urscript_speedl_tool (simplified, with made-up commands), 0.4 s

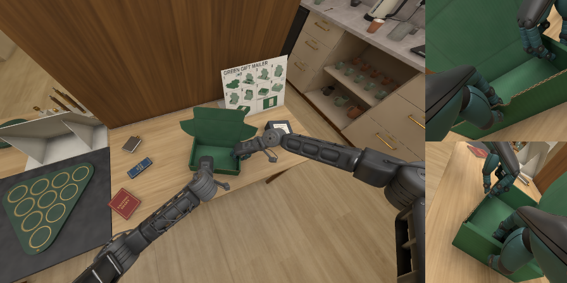R 136 665 284, 0 100 -1, -100 0 10, 12, tips 15 34 123, 23 61 125, 7 61 124, -10 44 56. L -16 663 232, 0 99 12, 1 12 -99, 0, tips 14 -37 124, 24 -47 125, 5 -50 125, -10 -43 55. Base. Head 0 60. Camera 1505, 0 87 50, 100 0 0

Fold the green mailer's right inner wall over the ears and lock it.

right: speedl(in_tool([-0.001, 0.000, 0.000, -0.11, 0.00, 0.00]), a=5)
right: rq_move(214)
right: set_thumb([0.000, -0.007, 0.003])
right: set_index([0.000, 0.004, -0.001])
right: set_middle([0.001, 0.003, 0.002])
right: set_ring([0.000, -0.007, 0.012])
left: speedl(in_tool([0.000, 0.000, 0.000, 0.00, 0.00, 0.00]), a=5)
left: rq_move(254)
left: set_thumb([0.000, 0.000, 0.000])
left: set_index([0.000, 0.000, 0.000])
left: set_middle([0.000, 0.000, 0.000])
left: set_ring([0.000, 0.000, 0.000])
set_base([0.000, 0.000, 0.000])
set_head([0.00, 0.00])
